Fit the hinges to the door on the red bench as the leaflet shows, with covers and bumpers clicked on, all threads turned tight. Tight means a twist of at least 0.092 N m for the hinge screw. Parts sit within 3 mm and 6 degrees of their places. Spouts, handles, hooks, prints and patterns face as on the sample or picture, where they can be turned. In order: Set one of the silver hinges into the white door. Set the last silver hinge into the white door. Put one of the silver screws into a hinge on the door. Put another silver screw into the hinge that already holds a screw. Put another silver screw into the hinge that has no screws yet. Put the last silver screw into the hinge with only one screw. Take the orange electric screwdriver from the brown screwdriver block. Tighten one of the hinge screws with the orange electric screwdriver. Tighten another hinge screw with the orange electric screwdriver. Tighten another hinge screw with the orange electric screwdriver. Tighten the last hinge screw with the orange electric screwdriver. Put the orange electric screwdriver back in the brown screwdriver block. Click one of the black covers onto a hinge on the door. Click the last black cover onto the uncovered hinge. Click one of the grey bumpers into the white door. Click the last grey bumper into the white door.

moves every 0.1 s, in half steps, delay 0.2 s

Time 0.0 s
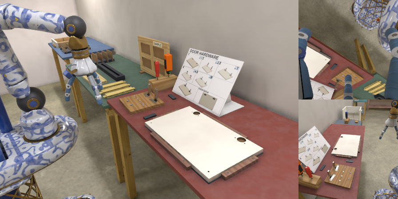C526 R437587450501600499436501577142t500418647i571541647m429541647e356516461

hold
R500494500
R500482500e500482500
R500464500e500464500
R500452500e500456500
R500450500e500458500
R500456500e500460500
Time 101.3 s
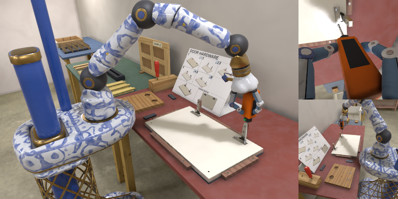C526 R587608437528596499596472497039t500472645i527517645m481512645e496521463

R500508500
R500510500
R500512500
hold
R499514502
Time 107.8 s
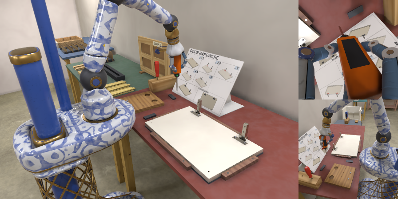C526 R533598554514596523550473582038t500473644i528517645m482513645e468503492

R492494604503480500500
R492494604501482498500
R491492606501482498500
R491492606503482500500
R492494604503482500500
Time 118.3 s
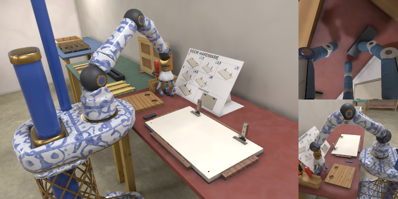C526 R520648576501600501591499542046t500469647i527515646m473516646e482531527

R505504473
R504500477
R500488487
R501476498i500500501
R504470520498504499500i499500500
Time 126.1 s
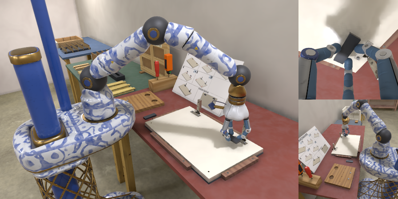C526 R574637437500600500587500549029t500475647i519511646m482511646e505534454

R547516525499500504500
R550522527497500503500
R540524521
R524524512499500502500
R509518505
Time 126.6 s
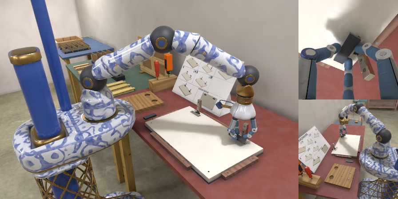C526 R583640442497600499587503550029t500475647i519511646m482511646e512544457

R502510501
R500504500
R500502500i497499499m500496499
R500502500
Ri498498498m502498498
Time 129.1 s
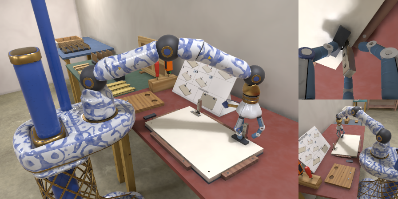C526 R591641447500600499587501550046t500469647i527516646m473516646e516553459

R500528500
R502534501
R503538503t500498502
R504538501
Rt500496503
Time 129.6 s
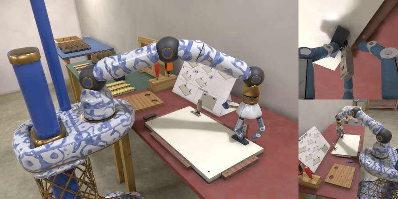C526 R591642446500600498587501550044t500471645i527516646m473516646e516553460

Rt500496504
Rt500495504
R505532504t500495505
R505514504t500494505
R502494501t500494505
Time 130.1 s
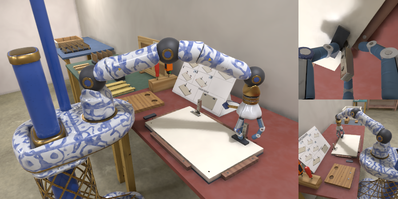C526 R591643446499600497587503550044t500471644i527516646m473516646e516554460

R485484493
R469478481t500495502
R466480478t500501498
R472490484t500503497
R484496491
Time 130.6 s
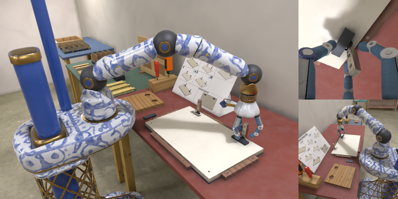C526 R586639444501600499587500550048t500466649i527516646m473516646e512544458

Rt500502499
hold
hold
R490498494
R478494489
R464488490
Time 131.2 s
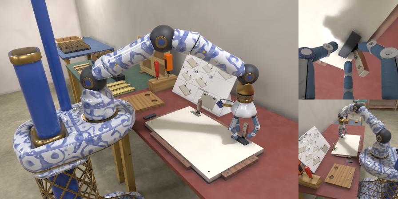C526 R584638443501600499587500550046t500469647i527516646m473516646e510542457

R454484495
R452484506
R456484520
R468488525
R479492521
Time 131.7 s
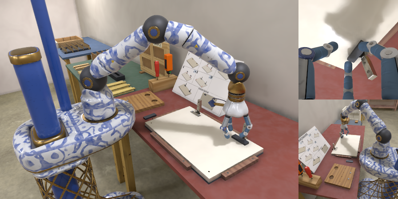C526 R574635441501600499587499550046t500469647i527516646m473516646e504532457

R491496511
R497498503
hold
hold
B496501500
B485505500
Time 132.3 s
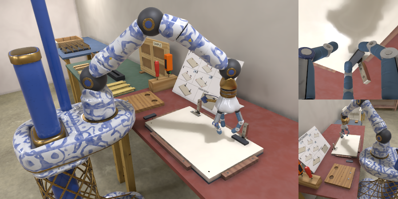C526 R569633446501600499587500550046t500469647i527516646m473516646e501527459

B471510500
B463514500
B464513500
B475509500
B489504500
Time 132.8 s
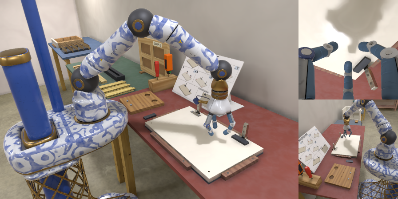C526 R558633444501600499587500550046t500469647i527516646m473516646e490527457

hold
hold
hold
hold
hold
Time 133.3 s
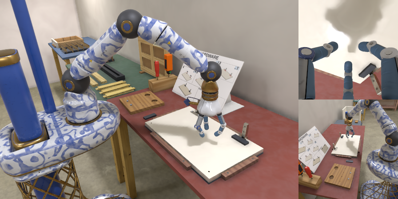C526 R551633443501600499587500550046t500469647i527516646m473516646e483527456

R499498502500502500500t500499500i501500500m499500500
R493492508500516500500t500494500i506503500m494503500
R484486518500530500500t500490500i509505500m492505500
R473488532500536500500m493504500
R461492546500538500500
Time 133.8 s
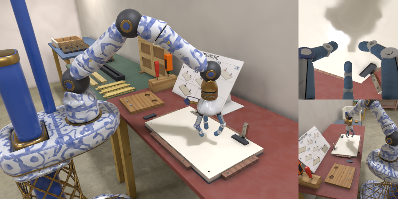C526 R550632444501600499590499543053t500465647i530517646m470517646e482525458

R450498558499536502500
R444502568500536503500
R440504573502536501500
R437504573502536501500
R437506573500538503500
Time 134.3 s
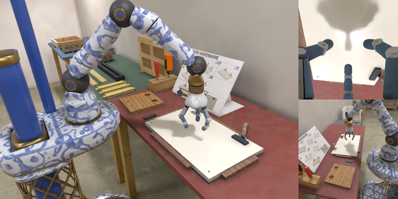C526 R538631459501600499600499509066t500459647i536521646m465520646e474516469

R440508573499538502500
R440508573500536500500
R439506571502536501500
R439506571502536501500
R440506573500538503500
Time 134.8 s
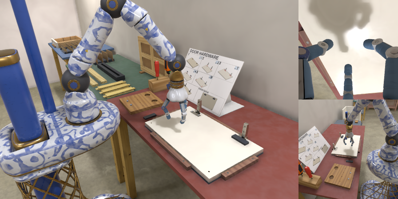C526 R523633477501600499597499478066t500459647i536521646m465520646e467511478

R440506573500538503500
R439508571502536501500
R439510571500536500500
R441510568500538500500
R451512560502538501500
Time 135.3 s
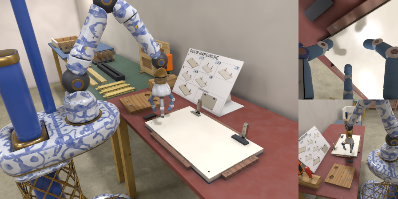C526 R506635497500600500584500446066t500459647i536521646m465520646e458507489

R460514550502536501500
R472518536500536500500
R480518523500534500500
R492510509502520501500
R499502502502508501500
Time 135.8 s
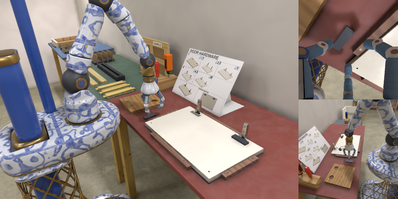C526 R493640513500600499557500418066t500459647i536521646m465520646e453508500

hold
hold
R498510499500498500500t500503500i498499500m502499500
R497522497t500509500i493496500m507496500
R497534497500498497500t500512500i490494500m510494500
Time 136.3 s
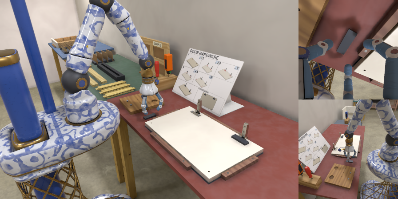C526 R493640514500600500551500414066t500459647i536521646m465520646e453508500

R498538499t500512500i490494500m510494500
R500532500t500505500i490494500m510495500
R501524498t500505500i496498500m504498500
R500516500t500504500i496498500m504498500
R500510500t500504499i497498499m503498499
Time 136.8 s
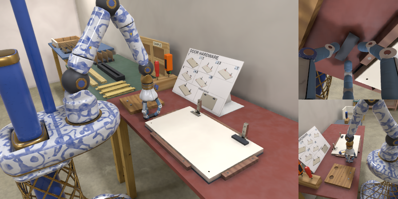C526 R492650513501600500553500415037t500473647i523513647m477513647e460513504

Rt500505498i495497498m505497498
R501508498
R501508498m504497499
hold
hold
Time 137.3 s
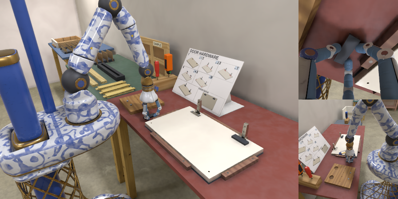C526 R492651514501600501553500415032t500475646i520512646m480512646e461513503

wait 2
R501506498
R501494498
R501480498500498500500
R504468498500484500500i498497499
R510464498498470499500
R520466496500464500500
R529470491500464500500m503497498
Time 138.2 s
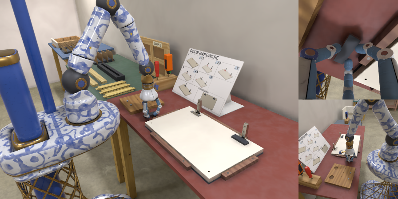C526 R493647513500600501557500418031t500476646i520512646m480512646e458511502

R540474487500464500500i496498499m504497498
R549478486500462500500
R553484485500462500500
R554488483500464500500
R556492484500464500500
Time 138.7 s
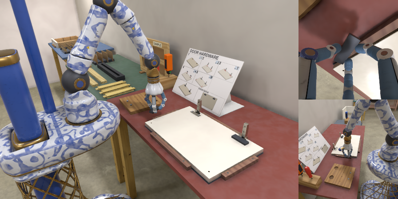C526 R503639510501600500584500445030t500476646i520512646m481512646e459509495

R556494484500464500500
R554496483500464500500
R554496483501464498500
R553498485501462498500
R554498486500462500500i498497499
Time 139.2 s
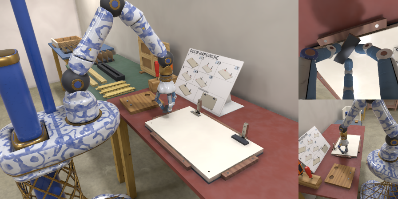C526 R517637506500600500596500473030t500476646i519512646m481512646e466512491

R551498486500464500500
R550500485501464498500
R544500485501464498500
R539500489498464499500
R532500490498462499500
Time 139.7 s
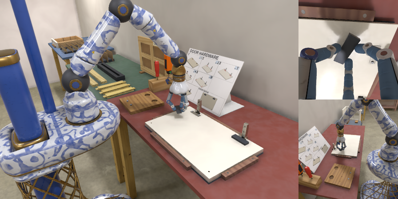C526 R532636501500600501599500512030t500476646i520512646m481512646e475518485

R528500492501462498500
R521502494501464498500
R514504496500466500500
R507502498500478500500i497498499m503497499
hold
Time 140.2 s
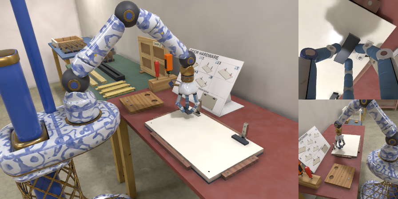C526 R540637499500600500590499543030t500476646i520512646m481512646e479521482

hold
hold
R513502509
R530508518500502500500
R544516525499502502500
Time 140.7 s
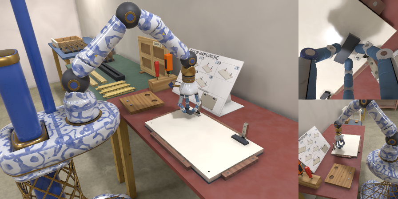C526 R541637499500600500586500551030t500476646i519512646m481512646e480522481

R550520527
R539524523500502500500
R521524513
R509516505
R503508500
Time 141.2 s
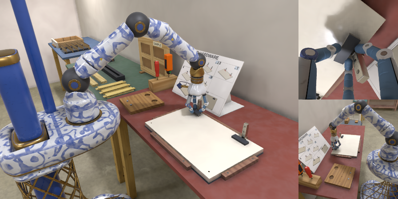C526 R551642505499600500587501550030t500476646i519512646m481512646e487532485

R500504500
R500504500
hold
hold
hold
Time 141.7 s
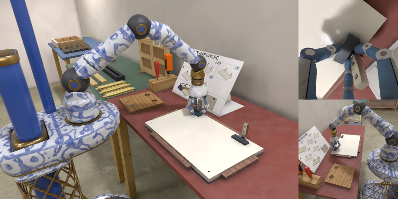C526 R552644505500600500587500550029t500475646i518512645m482512646e489534486

Rt500502499i499499499m501499499
R500498500t500499500i499500500m501500500
R500494500i501501500m499501500
R500490500t500499500i502501500m498501500
R500484500t500498500i503501500m497501500
R500480500t500497500i503501500m497501500
Rt500496500i505502501m495502501
Ri505502501m495502501
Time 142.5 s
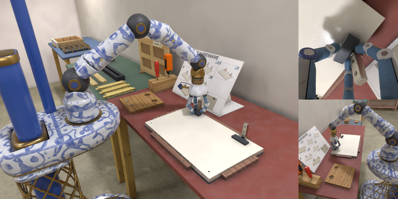C526 R552642505500600500587500550033t500473646i520513645m480513646e488533486

R500500500i504502501
Rm497501500
R502498501i502501500
R510500506
R519502511500498500500
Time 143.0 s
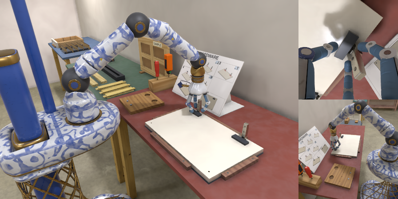C526 R552640505500600500587500550044t500469646i526515646m474515646e488532486

R524504515
R522506514500498497500
R512514508
R503518503
R500522500
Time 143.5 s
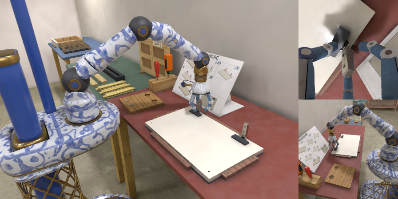C526 R557641508500600500586500551045t500469646i527516646m473515646e490537487

R502526501
R502532501t500499502
R503536500
Rt500498503
Rt500497504
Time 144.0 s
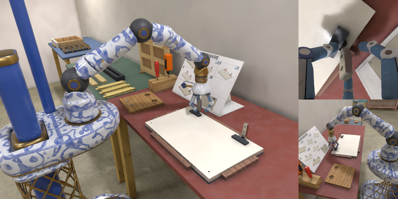C526 R557643508500600499586501551044t500471644i527516646m473515646e491539488

Rt500496504
Rt500495504
R504532501t500495505
R504512501t500494505
R502494501t500494505
R487484491
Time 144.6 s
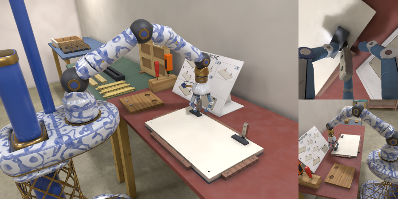C526 R557642508498600498586502551044t500471646i527516646m473515646e491539488

R469478481
R463480479t500501498
R472490484t500503497
R485496490
hold
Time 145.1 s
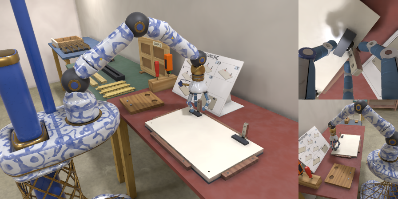C526 R551638505501600500586499551047t500467648i527516646m473515646e486530485

hold
hold
Rt500498501i502501501m498501501
Rt500486504i513507504m487508504
Rt500469504i528516504m472517504
Rt500461500i537521500m463522500
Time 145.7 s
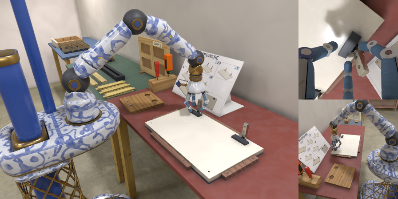C526 R550638504501600500586499551049t500467648i528516647m472516647e485529485

Rt500467496i531518496m469518496
Rt500479495
Rt500489497
hold
Rt500499500
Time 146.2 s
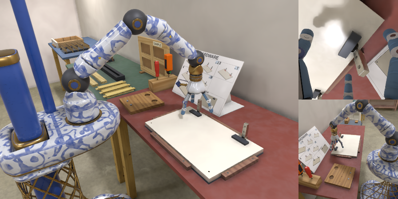C526 R550638504501600500586499551142t500418647i570540647m430541647e485529485

Rt500501500
R494494500t500510500i495497500m504497500
R485482503t500513500i490494500m509494500
R465476504t500512500i490494500m510494500
R441482507t500508500i491495500m509495500
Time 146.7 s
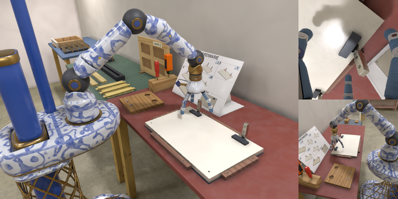C526 R549637504501600500586499551138t500423647i567539647m432539647e485529485

R419492512t500506500i491495500m509495500
R404500520t500505500i491495500m509495500
R397506528t500505500i491495500m509495500
R398508536t500506500i491494500m509495500
R403506543t500507500i490494500m509495500
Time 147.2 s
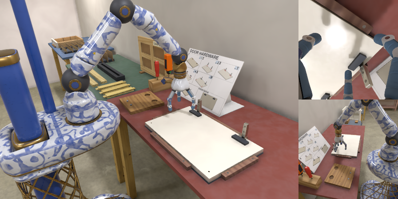C526 R529635508502600500586499551106t500437647i552530647m448530647e474518486

R403506549t500508500i490494500m510494500
R406506551t500508500i490494495m510494497
R406508554500500503500t500508499i490494490m510494492
R409508554t500508500i489494487m510494488
R409508554t500510496i490495491m510494489
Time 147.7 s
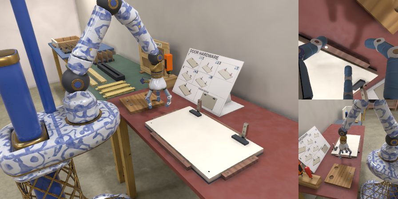C526 R503637521501600500586499551075t500448647i536521644m463522645e462510492

R408508555t500511492i491495495m510495493
R408508555t500512488i497498498m503498497
R414510550t500512490i497498499m503498499
R423514544t500509494m502499500
R439518534t500507498
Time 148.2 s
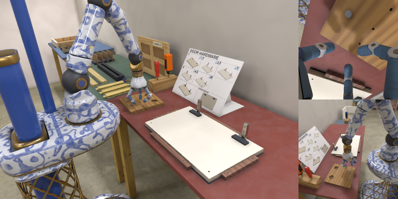C526 R477639536501600500586499551044t500466636i524514633m475514633e451508501

R459520523t500499503i493496497m507496497
R478516513t500493503i499500500m501499500
Rt500499499i501501501
Rt500508496i499500500m501499500
Rt500517492i488493493m512493493
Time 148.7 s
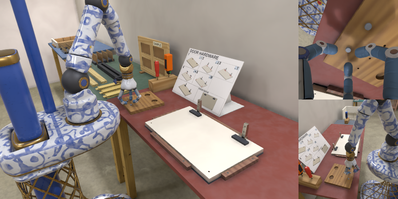C526 R465644544500600500586500551036t500469635i520512632m479512632e446509509

R500500500t500502499i501500500m499501500
R500504500t500501502i499499502m501500502
R500512500t500500503i500500504m500500504
R501520498t500503501
R501522498t500505500i496498500m504498500
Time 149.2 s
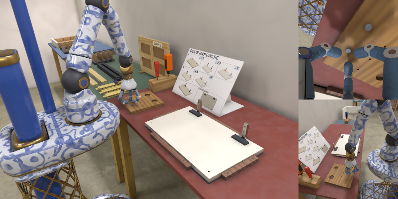C526 R465645544500600500586500551024t500479632i517510632m483510632e447510510

R500520500t500505500i496497500m505497500
R500512500t500504500i496497500
R500506500t500504500i496497500m504497500
Rt500504500i495498500m505497500
Rt500504500i495498500
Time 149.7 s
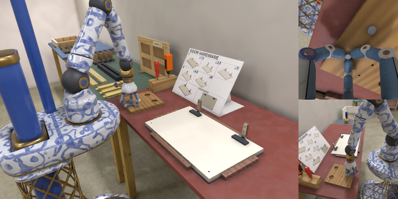C526 R465649544500600500586500551010t500485633i511506633m489506633e449513513

Rt500500499i498499499m502499499
Rt500501498i498499497m502499497
Rt500501498
R500498500i498499498m502499498
R500492500
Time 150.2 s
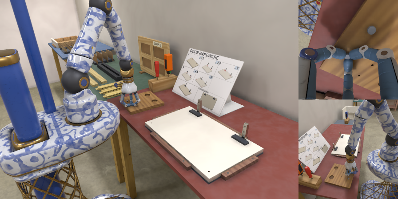C526 R465649544500600500586500551008t500486632i510505632m490505632e449513513

R500488500e499494489
R500484500e499492486
R508484488e500488482
R517486467e505486473
R527488447e511486462
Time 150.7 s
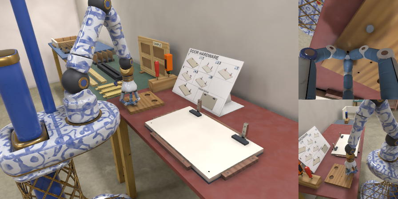C526 R465646543500600501586500551008t500486632i510505632m490505632e449511511

R537490429e515486455
R545490420e519488450
R547492414e519490448
R547494411e519492448
R547494414e517492449
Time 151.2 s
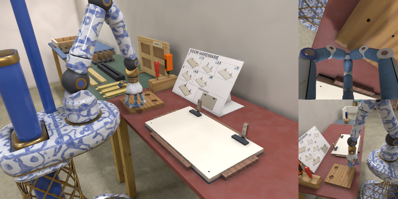C526 R475643526500600501586500551008t500486632i510505632m490505632e452508500

R547492414e517494449
R547494414e516496451
R545496420e513500454
R539498430e513502461
R530498444e511502472
